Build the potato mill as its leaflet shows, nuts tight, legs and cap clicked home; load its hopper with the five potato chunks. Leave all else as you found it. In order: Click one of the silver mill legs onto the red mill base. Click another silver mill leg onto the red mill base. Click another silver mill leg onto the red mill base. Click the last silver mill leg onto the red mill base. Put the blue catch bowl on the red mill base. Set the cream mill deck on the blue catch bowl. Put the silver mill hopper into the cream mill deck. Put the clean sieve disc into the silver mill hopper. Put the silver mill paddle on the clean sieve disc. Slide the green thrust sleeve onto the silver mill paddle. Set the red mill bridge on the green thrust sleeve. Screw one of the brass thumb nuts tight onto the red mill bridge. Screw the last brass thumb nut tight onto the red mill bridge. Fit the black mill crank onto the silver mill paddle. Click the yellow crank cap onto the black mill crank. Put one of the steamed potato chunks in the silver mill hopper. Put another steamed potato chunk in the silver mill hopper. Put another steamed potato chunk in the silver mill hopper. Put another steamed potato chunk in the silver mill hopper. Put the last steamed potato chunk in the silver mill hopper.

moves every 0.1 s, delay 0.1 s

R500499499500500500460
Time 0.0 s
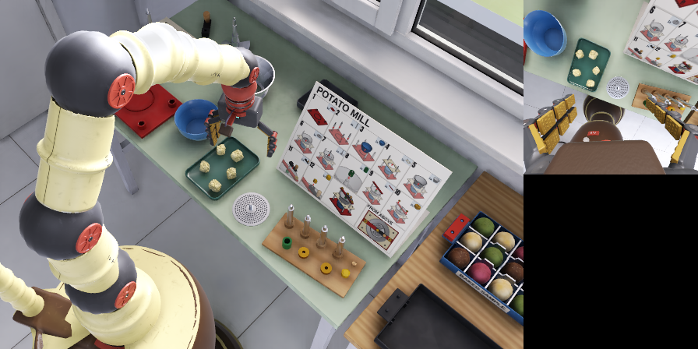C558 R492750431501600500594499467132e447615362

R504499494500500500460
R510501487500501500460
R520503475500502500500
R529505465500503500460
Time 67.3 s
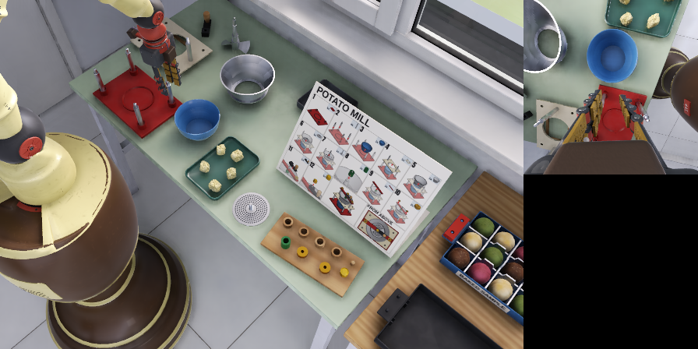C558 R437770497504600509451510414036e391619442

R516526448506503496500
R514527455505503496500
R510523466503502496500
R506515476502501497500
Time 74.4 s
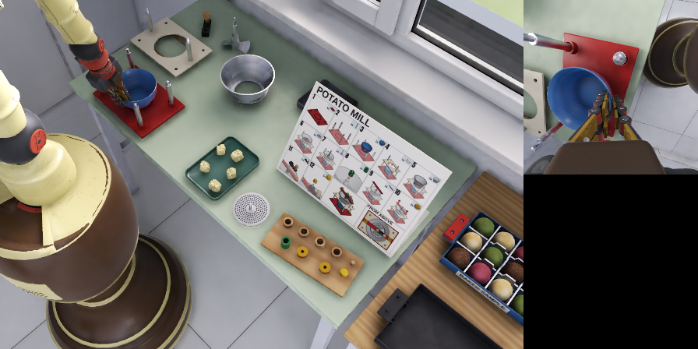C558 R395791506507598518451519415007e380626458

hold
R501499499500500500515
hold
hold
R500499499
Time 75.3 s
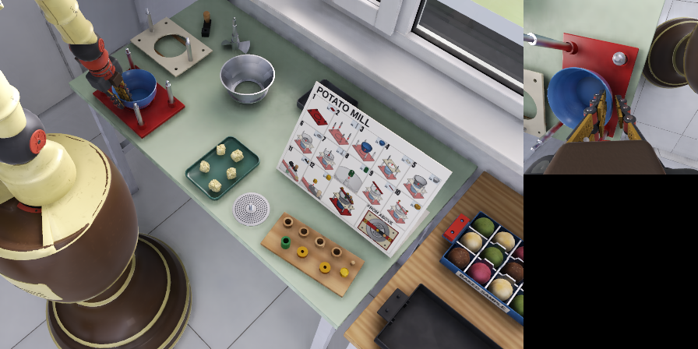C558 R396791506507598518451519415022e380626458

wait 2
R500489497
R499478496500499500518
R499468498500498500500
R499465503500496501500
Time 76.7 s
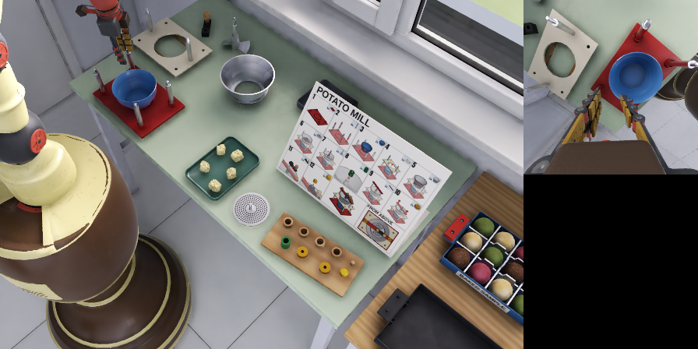C558 R399768541498599511500511401040e382623467

R509498568497473499500
R509501568498473499500
R509504567498473498500
R509506566499473498500
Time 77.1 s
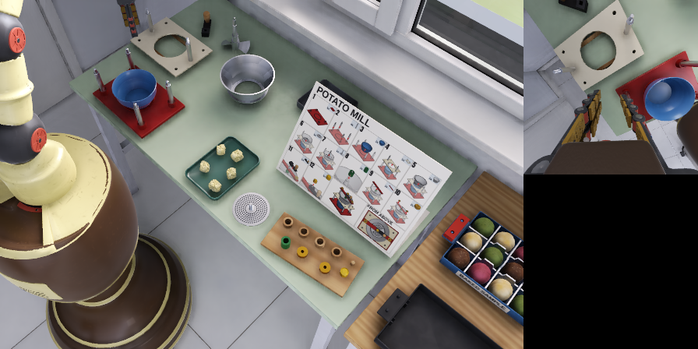C558 R403767569497600504537505407040e385637487

R508507561499475498500
R508506555499478498500
R506505542500483498500
R504503528501489498500
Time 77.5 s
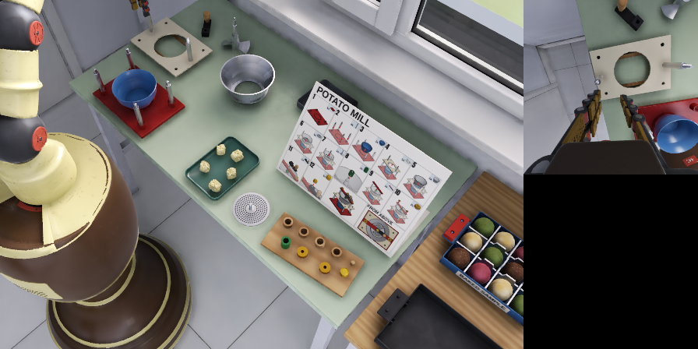C558 R406770593499600499566500425040e387654503

R502500513502494499500
hold
R501498498501500500500
hold
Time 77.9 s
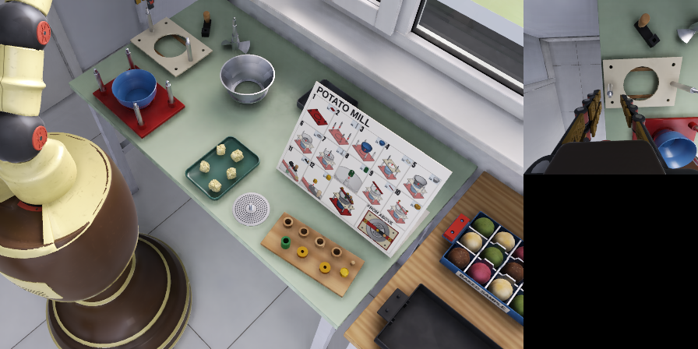C558 R407771599500600500572500430040e387656505

R501499499
R500503500
R500510499
R500519498
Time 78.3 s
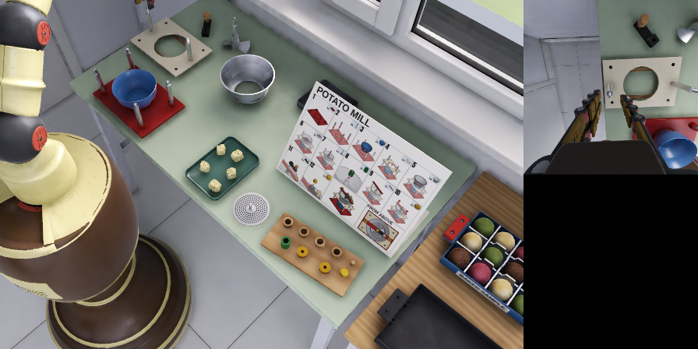C558 R407772599500600500571500430040e387657506

R500525499
R500528499
R500529499
R500528499
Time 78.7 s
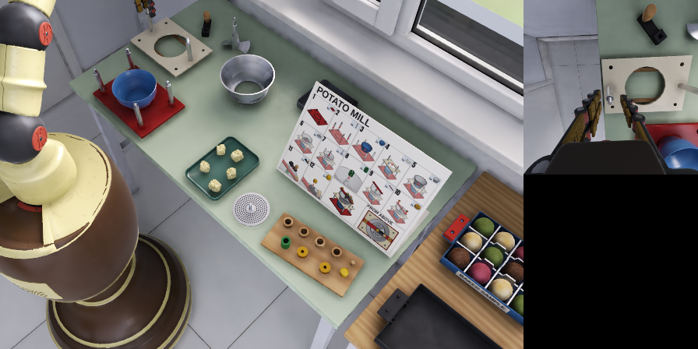C558 R407783599500600500571500430040e387663509

R500528498
R500525499
R500522499
R500514499501501500500
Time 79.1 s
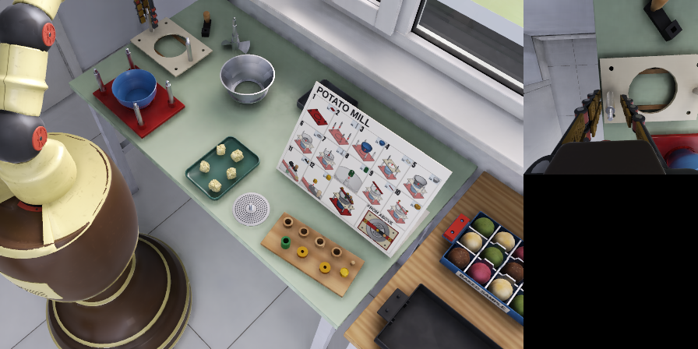C558 R407795599500600500571500430040e388670512

R500506498
hold
hold
R501498499500500500468
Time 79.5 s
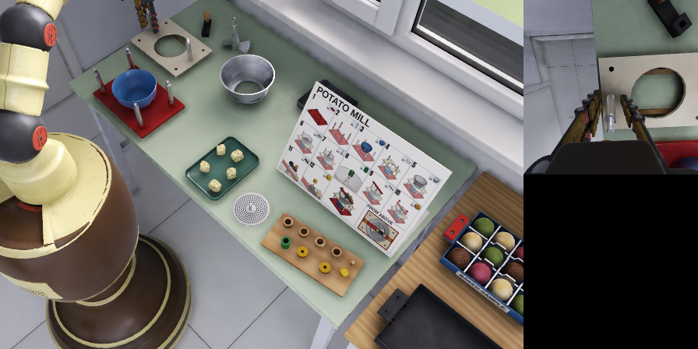C558 R407798599500600500571500429040e388671512

hold
hold
hold
hold
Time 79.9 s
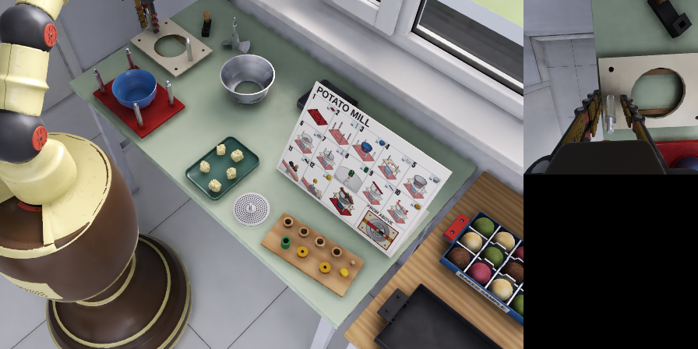C558 R407798599500600500571500429040e388671512

hold
hold
hold
hold
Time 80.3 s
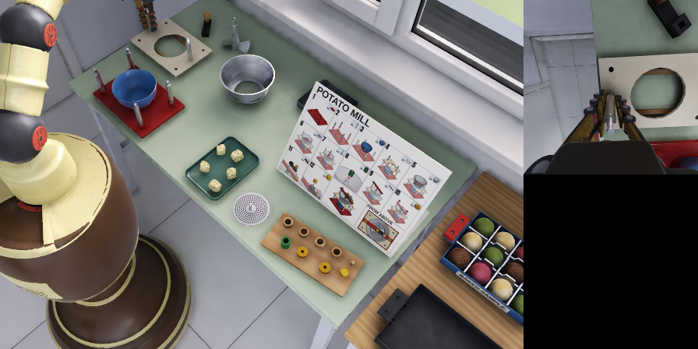C558 R407798599500600500571500429015e388671512

hold
hold
hold
hold
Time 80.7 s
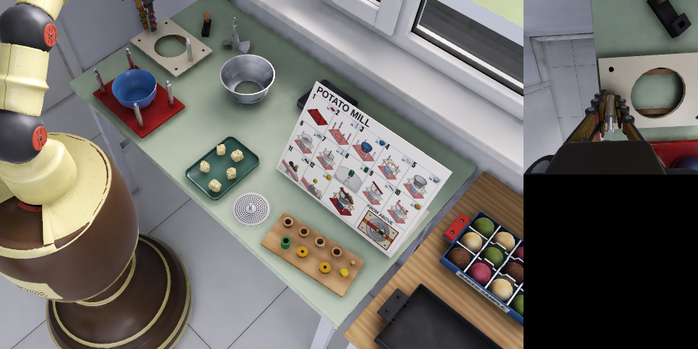C558 R407798599500600500570500429014e388671512

hold
hold
hold
R500497498
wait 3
R500488499
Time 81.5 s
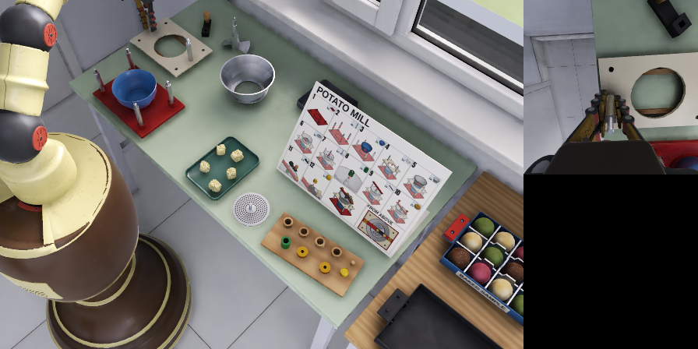C558 R407798599500600500571500429014e388670512

R500477498
R499460494
R497449487
R494441477
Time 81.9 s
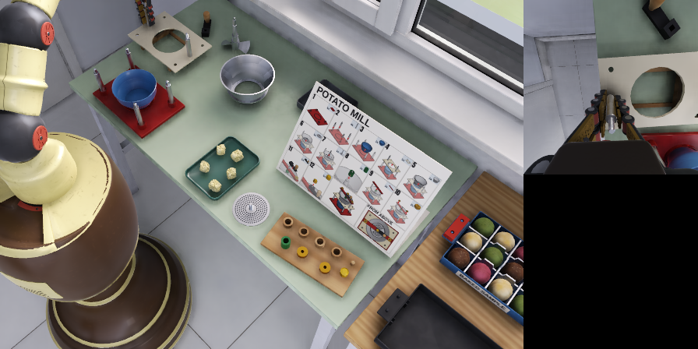C558 R406788598499600501571501429014e388665510

R492441468
R491447461
R490455457
R489470454
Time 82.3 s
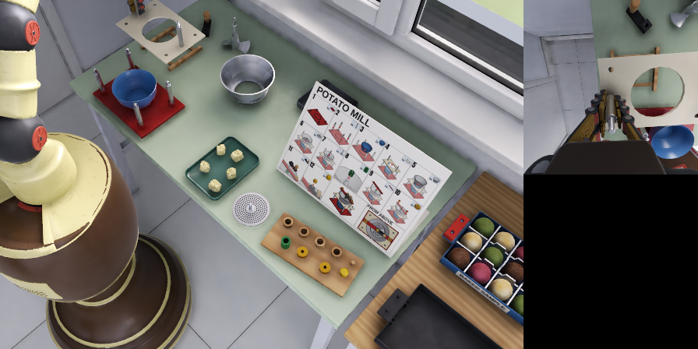C558 R402765583500600502570502429014e383641493

R488482452
R486493445
R485497442
R485503441
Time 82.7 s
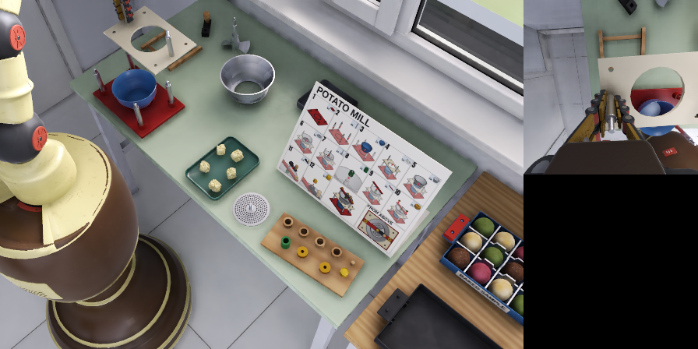C558 R396761563499600502571502429014e380629478

R487507447
R491509460
R494507474
R497503487
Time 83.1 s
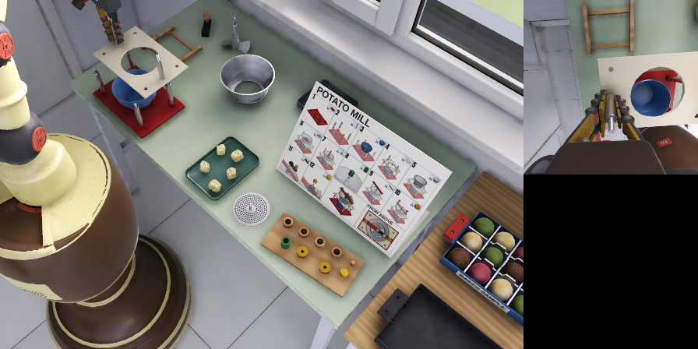C558 R392765546499600501571501429014e378624470

R499499495
hold
R501497498499500499500
hold
R497498495498500498500
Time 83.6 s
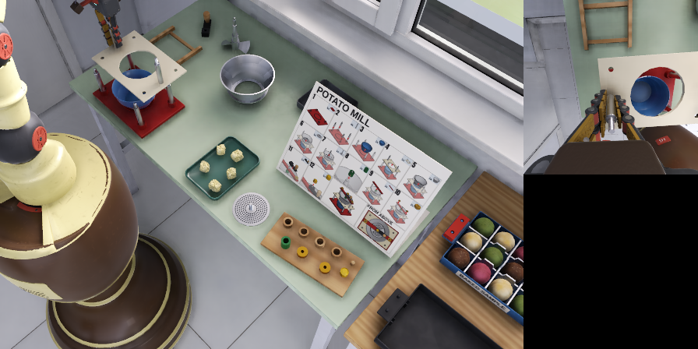C558 R391766545499600501571501429014e377624469

R491500489
R486502484498501498500
R485502483498502499500
R488502486
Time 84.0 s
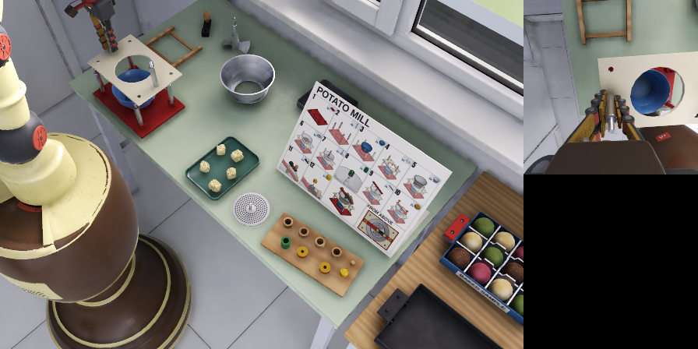C558 R386767540501600499570499428014e375623468

R495503493
R500502497
hold
R501498499499500499500
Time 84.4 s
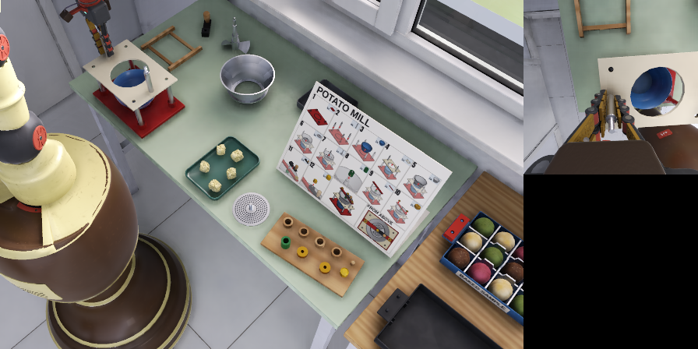C558 R385769539500600498569498428014e374624468

Re500498506
hold
hold
hold
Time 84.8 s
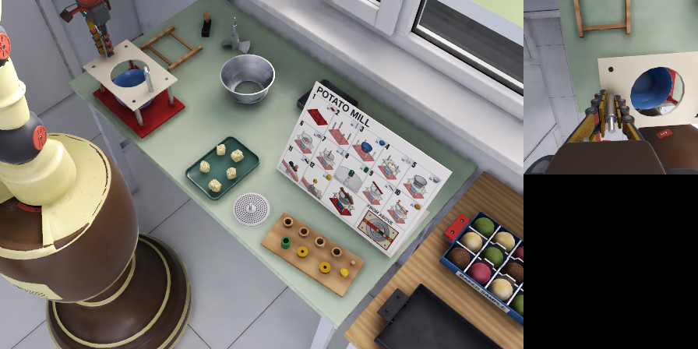C558 R385769539501600498569498428014e374623469

R501499499
R501501499
R501503498
R500503498
R500503498
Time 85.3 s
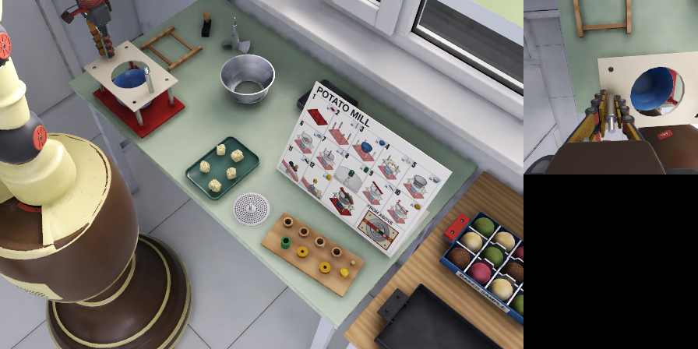C558 R385771539501600498569498428014e375624470

R500503499
R501503499
R501503499
R501502498
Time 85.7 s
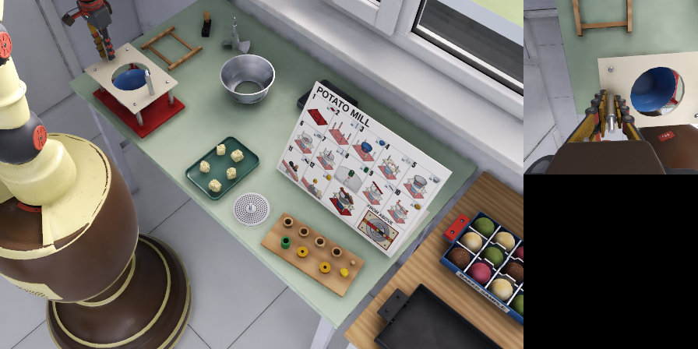C558 R385773539501600498569498428014e375625471

R501502498
hold
hold
R500499498
